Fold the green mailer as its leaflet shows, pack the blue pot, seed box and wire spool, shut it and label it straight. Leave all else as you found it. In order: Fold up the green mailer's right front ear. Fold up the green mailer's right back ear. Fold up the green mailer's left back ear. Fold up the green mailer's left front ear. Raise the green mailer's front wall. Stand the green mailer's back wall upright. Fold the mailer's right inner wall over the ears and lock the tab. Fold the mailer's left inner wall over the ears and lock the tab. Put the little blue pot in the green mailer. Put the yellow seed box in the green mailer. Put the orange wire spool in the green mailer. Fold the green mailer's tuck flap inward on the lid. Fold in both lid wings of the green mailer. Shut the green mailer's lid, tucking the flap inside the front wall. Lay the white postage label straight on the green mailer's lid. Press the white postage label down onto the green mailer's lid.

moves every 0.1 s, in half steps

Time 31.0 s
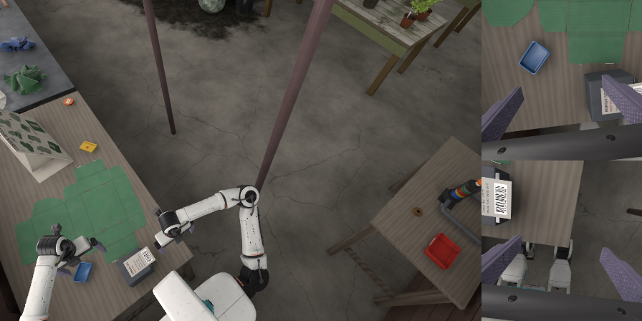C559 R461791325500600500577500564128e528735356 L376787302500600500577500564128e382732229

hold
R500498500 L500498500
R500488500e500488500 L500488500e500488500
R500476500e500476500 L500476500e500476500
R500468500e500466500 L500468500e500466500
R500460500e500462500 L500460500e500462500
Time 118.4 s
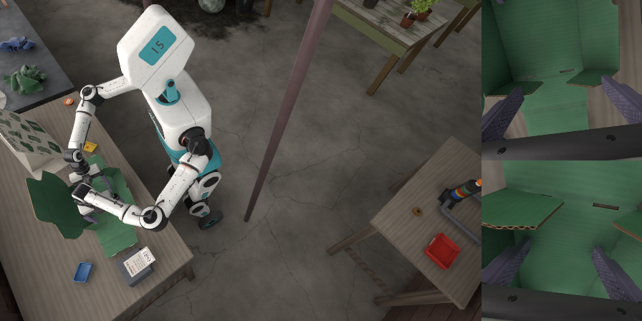C559 R350830390520592468584500554100e346746482 L378809359506600504585493553127e444738331

L495526495506500490500
L484528488507500488460
L477536485504502493460
L478544487499502498460
L484550496497502503460
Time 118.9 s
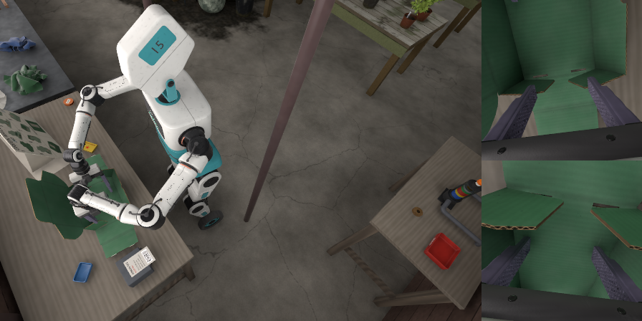C559 R350830390520592468584500554100e346746482 L372810356503600501585497553073e441738332

L486552504499502504460e497514505
L492550508501500502480
L496546507500500500483
L501550504
L502540499
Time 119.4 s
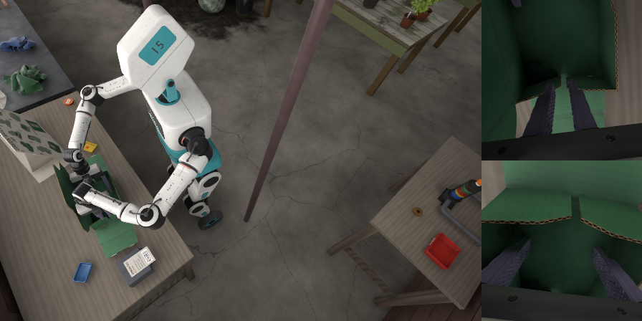C559 R350830390520592468584500554100e346746482 L370815359498600499585502553022e441739333

L505540496
hold
hold
hold
R503508503
R501476502502500501478
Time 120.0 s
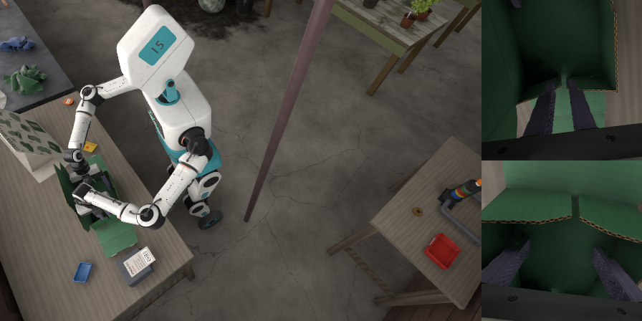C559 R350830390520592468584500554100e346746482 L370815359498600499585502553021e441740333

R498436507504502505500
R492408517505502511460
R491410529511496516460
R490420540514490519468e487432514
R483446552515472519500e491442519
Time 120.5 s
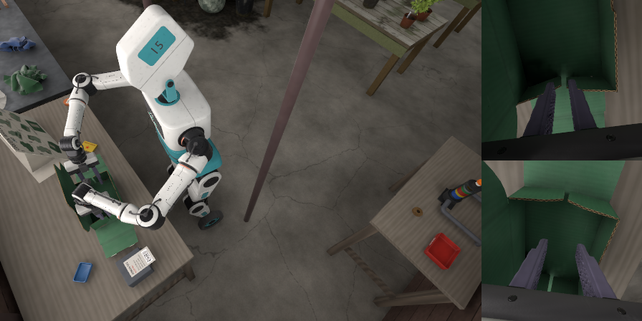C559 R350808397510596475582506556043e341730487 L370815359499600500585501553021e441740333

R474472563514454515500
R469492562515446510500
R468500558515446510505
R468506558513446511500
R466506557511444509508
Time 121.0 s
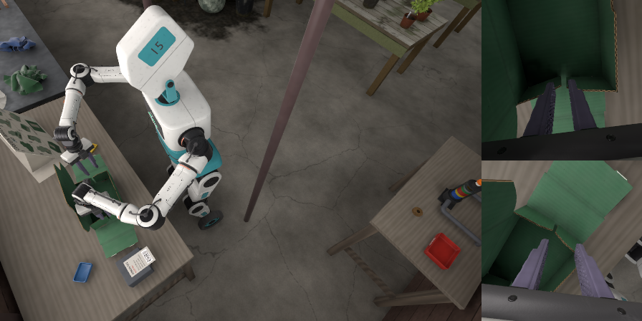C559 R343804412506599490550506586043e340724494 L370815359499600500585501553022e441740333

R464508551510444508500
R465510547510444508500
R466514542508444506503
R464516537505444505506
R463520533503444503500
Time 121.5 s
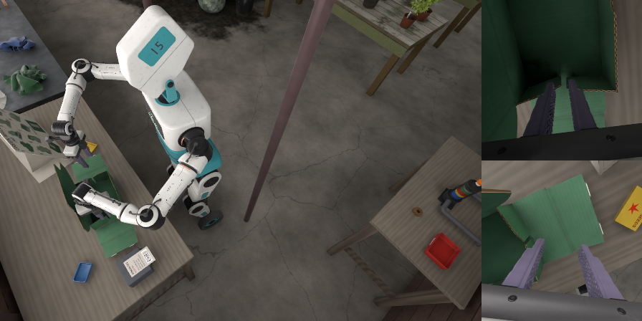C559 R333806428500600499493501600057e340724501 L370815359499600500585501553021e441740333

R465522530501442502503
R460530530500442500500
R455540527498448499500e501510520
R460554521495466495500
R469558515493484496500
